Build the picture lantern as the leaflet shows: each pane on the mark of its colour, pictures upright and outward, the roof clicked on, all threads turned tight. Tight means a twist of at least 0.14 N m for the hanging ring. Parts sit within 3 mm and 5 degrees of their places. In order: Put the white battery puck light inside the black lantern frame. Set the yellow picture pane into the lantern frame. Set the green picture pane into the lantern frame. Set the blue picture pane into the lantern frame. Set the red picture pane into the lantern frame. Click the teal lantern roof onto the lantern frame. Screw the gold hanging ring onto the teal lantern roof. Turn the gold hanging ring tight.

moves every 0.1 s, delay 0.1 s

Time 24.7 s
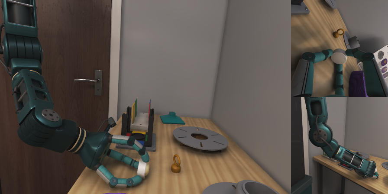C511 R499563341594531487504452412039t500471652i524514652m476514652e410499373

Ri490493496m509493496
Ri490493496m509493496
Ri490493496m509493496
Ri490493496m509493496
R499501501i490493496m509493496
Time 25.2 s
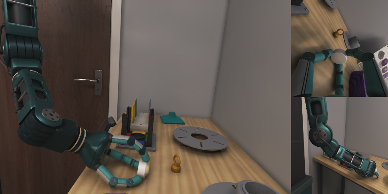C511 R499563341594531487504452412039t500471652i523514652m476514652e410499373

Ri490493496m509493496
R500502501i491493496m509493496
Ri491493496m509493496
Ri491493496m509493496
R500502501i491493496m509493496
Ri491493496m509493496
Ri491493496m509493496
Ri491493496m509492496
R498502501i491493496m509492496
R497502501t500506498i493495497m507494497
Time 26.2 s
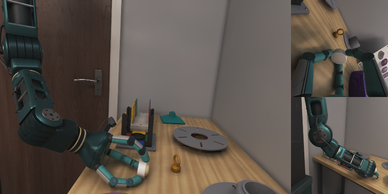C511 R499564341594531487504452412039t500471652i524514652m476514652e410499373

Rt500502499i498498499m502498499
Rt500499500i501500500m499500500
R498502501t500499500m499501500
hold
Ri501500500m498501500
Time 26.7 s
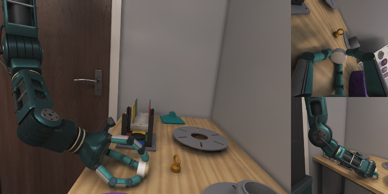C511 R499564341594531487504452412042t500469652i525514652m476514652e410499373

R499501501t500498500i502501500m496502500
Ri502501500
Rm495503501
R499501501501500500500m495503501
Rt500501500m494503501
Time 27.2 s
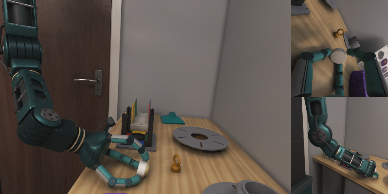C511 R499563341594531487504452412046t500467652i527515652m475514652e410499373

R499501500
R499500500m494503501
hold
hold
hold
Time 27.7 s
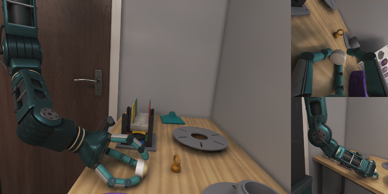C511 R499563341594531488504453412047t500468652i527516652m472516652e409499374

R499498501501500504500t500495500i506503500m491505500
R499495502501500510500t500494500i506504500m489507500
R500494502502500518500m489506500
R501496500503500524500m498501500
R501498500503500530500m503498500
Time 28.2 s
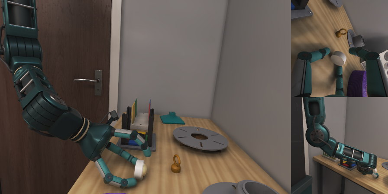C511 R498562342585552489515458410064t500462652i533519653m462522652e409499375

R501499499503500533500m505497500
R500500498502500529500
R498500499502500521500
R491499501501500512500
R486498502501500506500
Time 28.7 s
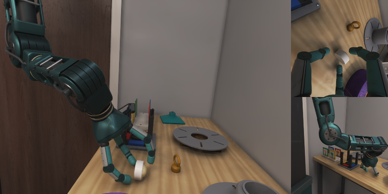C511 R497563342556583493530472409060t500462652i533519653m466519652e418498370

R482496502501500503500
R481495502501500504500
R481496502500500506500
R481497502500500507500
R482497501501500506500
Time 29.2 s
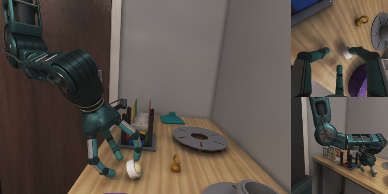C511 R487561343548587494532476408060t500462652i533519653m466519652e414499372

R485495501501500505500
R488491501500500504500
R492489501500500503500
R496492501
hold
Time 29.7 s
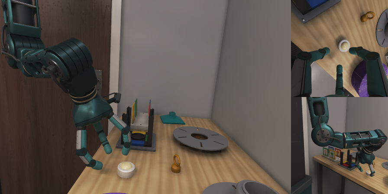C511 R480557344542591495534479408060t500462652i533519653m466519652e412499373

hold
hold
hold
R501497500501504500500
R503493500503509501500
R509491500508518505500
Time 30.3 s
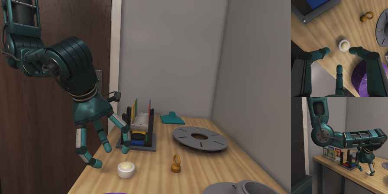C511 R480556344542591495532480407060t500462652i533519653m466519652e412499373

R515491499512528510500
R519495499514537515500
R521499499514541517500
R519505500512538515500
R515510501508531512500
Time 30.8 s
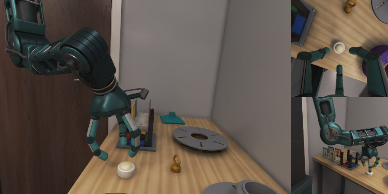C511 R489554343518598498475503403060t500462652i533519653m466519652e422497367

R508512501504518507500
R502511500
R499507500
hold
hold
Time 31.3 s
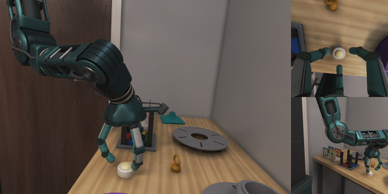C511 R491558344509600501454505411060t500462652i533519653m466519652e424496366

R499503501
R499507501
R499512501
R500515501t500502500i497499500m502499500
R500514500t500505500i496497500m504498500
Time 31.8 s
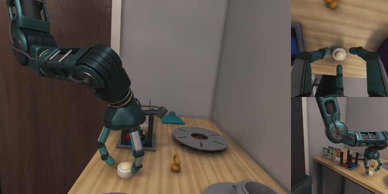C511 R491561344510600501454505411060t500462652i533519653m466519652e424496366

R500509500
R500504500t500504500i496497500m504498500
Rt500504500i496497500m504498500
Rt500504500i496497500m504498500
Rt500504500i496497500m504498500
